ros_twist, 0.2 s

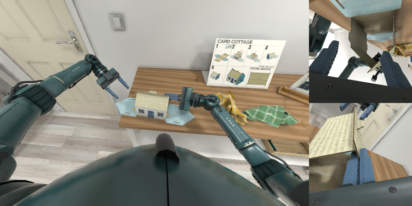R 503 -26 122, 26 96 -12, 68 -10 73, 1. L 520 215 116, -36 -72 -59, 81 -55 18, 70. Base. Head 4 49. Camera 106 6 524, 65 5 -76, 8 -100 0

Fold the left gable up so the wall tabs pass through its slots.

right_twist: {linear: {x: -0.001, y: 0.000, z: 0.038}, angular: {x: 0.00, y: 0.00, z: 0.00}}
right_gripper: {position: 0.000}
left_twist: {linear: {x: 0.010, y: 0.083, z: -0.028}, angular: {x: -0.30, y: -1.15, z: -0.59}}
left_gripper: {position: 0.070}
cmd_vel: {linear: {x: 0.000, y: 0.000}, angular: {z: 0.00}}
head: {pan: 0.00, tilt: 0.00}
